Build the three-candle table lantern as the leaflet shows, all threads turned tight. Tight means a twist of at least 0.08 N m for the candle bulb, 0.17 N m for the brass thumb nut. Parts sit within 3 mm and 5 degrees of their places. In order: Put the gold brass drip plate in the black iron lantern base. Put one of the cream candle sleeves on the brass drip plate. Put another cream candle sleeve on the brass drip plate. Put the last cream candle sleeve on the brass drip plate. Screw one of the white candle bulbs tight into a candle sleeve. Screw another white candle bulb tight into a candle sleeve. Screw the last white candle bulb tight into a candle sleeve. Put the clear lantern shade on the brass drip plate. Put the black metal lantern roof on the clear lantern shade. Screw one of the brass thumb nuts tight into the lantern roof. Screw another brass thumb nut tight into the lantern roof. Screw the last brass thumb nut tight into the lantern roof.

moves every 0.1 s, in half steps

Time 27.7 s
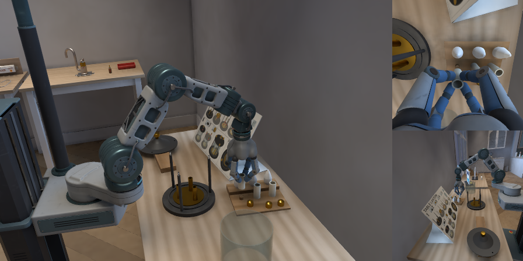C525 R536668508501600500580500440020t500481656i519500656m500520656r481500656e477570482

R478392500
R463394501499498502500
R443406503499496502500
R423420504499496502500e431474469
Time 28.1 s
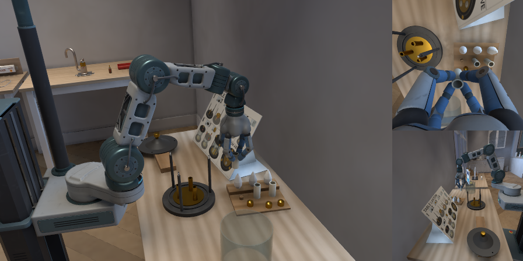C525 R528646508501600500581500441020t500481656i519500656m500519656r480500656e465562478

R409438503499494502500
R398454503499494502500
R390472507499494502500
R386486507499494502500
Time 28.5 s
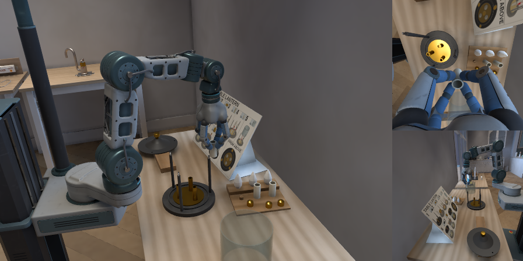C525 R508636509501600500583499444020t500481656i519500656m500519656r481500656e448558470

R387504503501494503500
R392526503501494503500
R404552503499494502500
R421576504499494502500
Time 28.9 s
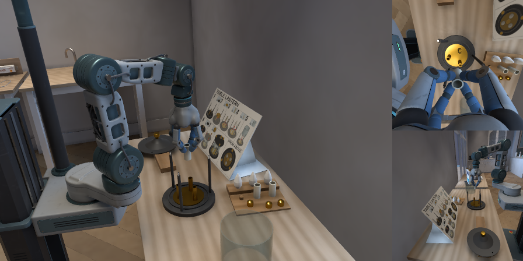C525 R485640510501600500585499448020t500481656i519500656m500519656r481500656e436557460

R445592502
R470594501501498503500
R485580501
R496558500
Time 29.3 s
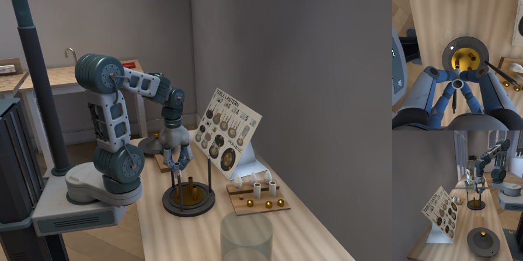C525 R477659510500600500586500449020t500481656i519500656m500519656r481500656e438557462

R500532500
R500512500
hold
hold
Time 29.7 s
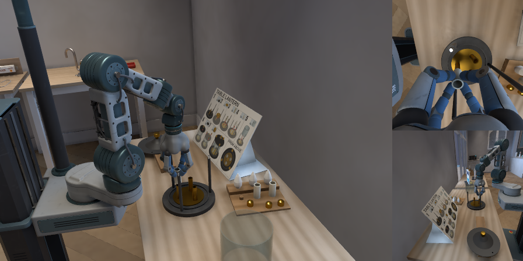C525 R477663510500600500586500449020t500481656i519500656m500519656r481500656e440557465

hold
R500508500
R498516499499500497500
R498518499
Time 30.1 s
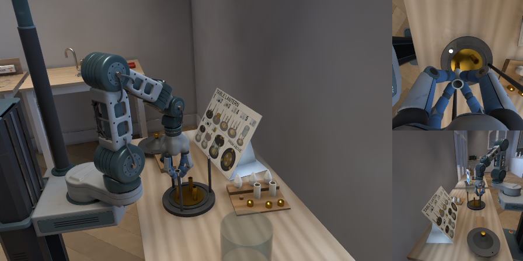C525 R477665510501600499586499449020t500481656i519500656m500519656r481500656e441557465

R498518499
R500522500
R502528501e515508512
R500534500e517510517
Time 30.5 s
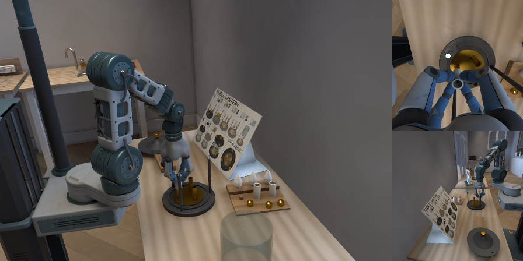C525 R477671510501600499586499449020t500481656i519500656m500519656r481500656e443557468

R498540499e517510522
R499542502e519510522
R500540500
R499528497
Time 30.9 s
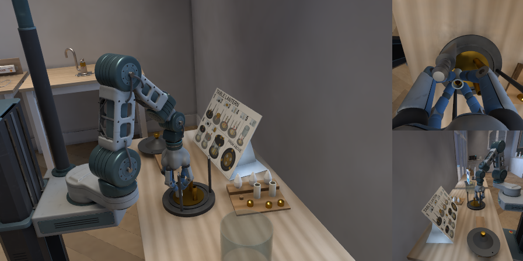C525 R477679510501600499586499449020t500481656i519500656m500519656r480500656e447559473

R500518500
hold
R500502500
hold
hold
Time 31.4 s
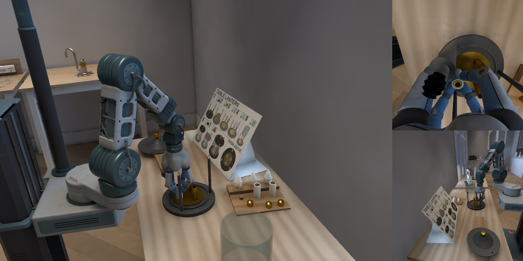C525 R477681510501600500586499449020t500481656i519500656m500519656r481500656e448560475

Rt500505498i491500496m500490495r509500496
Rt500502500i497500499m500497499r503500499
Rt500499500i501500500m500501500r499500500
Rt500497500i503500500m500503500r497500500
Rt500495500i505500500m500505500r495500500
Rt500492500i508500500m500508500r492500500
Ri507500501m500507501r493500501
